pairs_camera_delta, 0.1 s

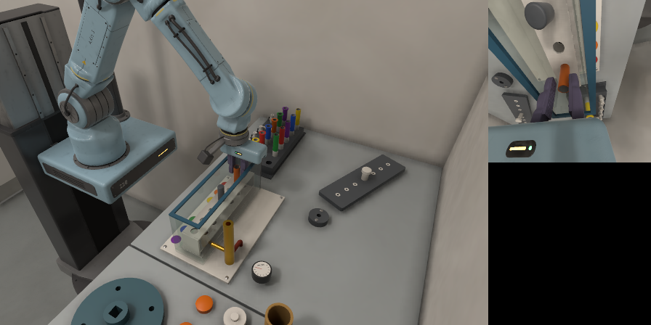R -24 15 843, -1 79 62, -87 -31 38, 22. Camera 1464, 0 -79 -62

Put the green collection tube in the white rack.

position x=-1 y=-5 z=-3 grip=+8
